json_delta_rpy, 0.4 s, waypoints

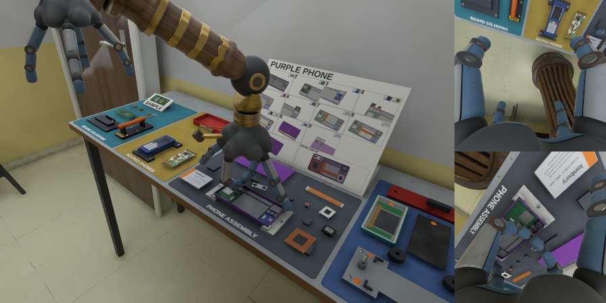R 523 -156 27, 0 0 -100, 92 -39 0, 6, tips 0 -12 163, 137 0 165, 0 14 163, -135 0 167. L 523 267 269, 0 0 -100, 61 -79 0, 195, tips 0 110 179, 110 0 179, 0 -110 179, -110 0 179. Camera -20 -267 469, 82 23 -53, 29 -96 3

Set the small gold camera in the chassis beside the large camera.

{"right": {"position": {"x": 0.3, "y": -0.3, "z": -7.2}, "rotation": {"roll": -0.1, "pitch": 0.1, "yaw": -2.2}, "grip": 0.02, "thumb": {"thumb_x": 0.0, "thumb_y": 1.6, "thumb_z": -0.5}, "index": {"index_x": -0.3, "index_y": 0.0, "index_z": 0.2}, "middle": {"middle_x": 0.0, "middle_y": -2.1, "middle_z": -1.2}, "ring": {"ring_x": -5.5, "ring_y": 0.0, "ring_z": -5.0}}, "left": {"position": {"x": 0.0, "y": 0.1, "z": 0.0}}}
